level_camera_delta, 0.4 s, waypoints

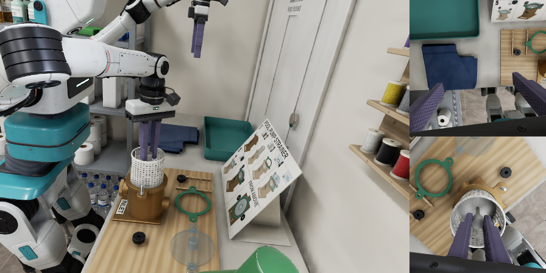R -112 385 691, 0 100 0, -77 0 -64, 20. L -19 129 1108, 0 100 0, 12 0 -99, 128. Base. Camera 602, 6 40 91, 99 -14 0

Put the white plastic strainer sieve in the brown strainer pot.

R500560500500501500490 L501501499 B500500500
